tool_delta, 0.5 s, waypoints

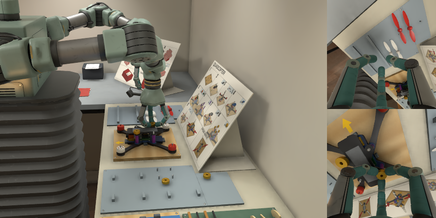R -33 514 1134, 0 100 0, 75 0 66, 19, tips 0 -17 134, 15 9 134, -16 9 134. L -87 442 1401, 0 100 0, 100 0 7, 25, tips 0 21 147, 18 -10 147, -18 -10 146. Base. Camera 572, 1 37 93, 100 -2 0

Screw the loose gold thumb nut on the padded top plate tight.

R500501502500500556484t500508491i488492488m513492488 L500501500500500500501t500500500i500500499m500500500 B500500500
